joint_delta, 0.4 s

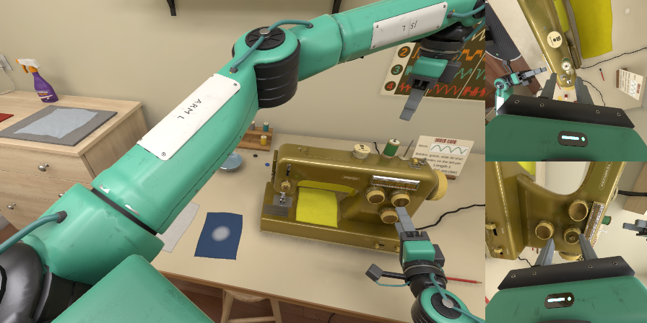R joints 59 40 -91 114 -38 -52 -9, 639 -58 188, 91 42 0, -15 31 94, 50. L joints 108 2 -94 41 -75 101 -56, 748 26 413, 0 -1 -100, 100 -9 0, 38. Torso joints 610. Base. Head 36 39. Camera 125 49 662, 63 46 -63, 59 -81 0

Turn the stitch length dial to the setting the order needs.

R437490602492531546729500 L499501500501500499501500 T501 B500500500
